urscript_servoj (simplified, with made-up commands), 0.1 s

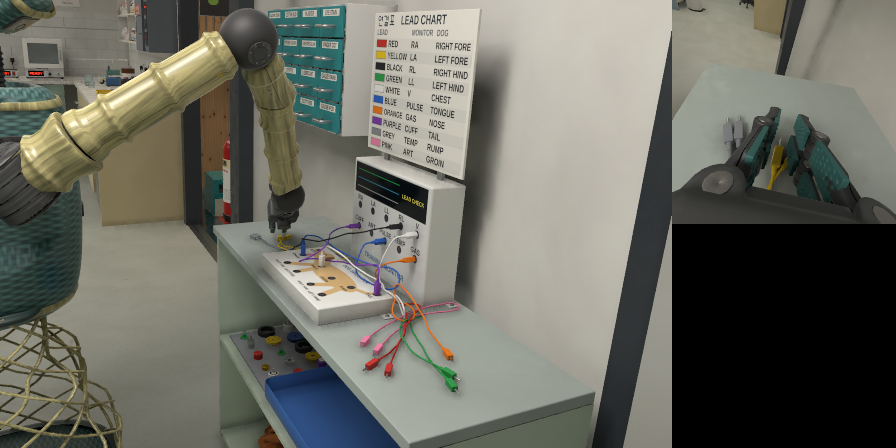R joints 127 13 25 110 -93 25 -155, 740 78 810, 23 79 -56, 96 -28 0, 21. Torso joints 494. Base. Camera 55 -1498 1328, 47 84 -29, 88 -47 4
servoj([2.2220, 0.2288, 0.4340, 1.9180, -1.6288, 0.4367, -2.6979])
rq_move(207)
set_torso([0.494])
set_base([0.000, 0.000, 0.0000])

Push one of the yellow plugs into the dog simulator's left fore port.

servoj([2.2197, 0.2108, 0.4280, 1.9035, -1.6699, 0.4580, -2.6624])
set_base([0.000, 0.000, -0.0003])
